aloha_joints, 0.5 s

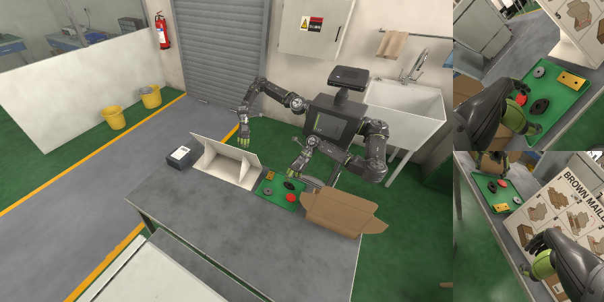R joints 50 104 -56 117 113 -47 -28, 363 -401 909, 0 1 -100, 82 58 1, 29, tips 15 25 124, 20 69 125, 4 69 125, -12 69 122, -28 71 109. L joints 88 14 -92 117 49 -91 94, 408 -51 887, 2 -1 -100, -99 17 -2, 75, tips 15 -2 125, 23 -92 126, 6 -92 125, -10 -40 66, -22 -39 60. Torso joints 339. Base. Camera 1238 150 1825, -56 -46 -69, -61 79 -3
[1.540, 0.242, -1.603, 2.049, 0.860, -1.588, 1.641, 0.78, 0.015, -0.002, 0.125, 0.023, -0.092, 0.126, 0.006, -0.092, 0.125, -0.010, -0.040, 0.066, -0.022, -0.039, 0.060, 0.870, 1.820, -0.970, 2.043, 1.972, -0.822, -0.482, 0.30, 0.015, 0.025, 0.124, 0.020, 0.069, 0.125, 0.004, 0.069, 0.125, -0.012, 0.069, 0.122, -0.028, 0.071, 0.109, 0.339, 0.000, 0.000, 0.000]

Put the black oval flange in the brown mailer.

[1.532, 0.224, -1.608, 2.038, 0.856, -1.605, 1.668, 0.77, 0.015, -0.003, 0.125, 0.023, -0.091, 0.126, 0.006, -0.090, 0.125, -0.010, -0.040, 0.066, -0.021, -0.039, 0.060, 0.870, 1.820, -0.970, 2.044, 1.972, -0.821, -0.483, 0.30, 0.015, 0.024, 0.124, 0.020, 0.069, 0.125, 0.004, 0.069, 0.125, -0.012, 0.068, 0.122, -0.028, 0.071, 0.109, 0.339, 0.000, 0.000, 0.000]
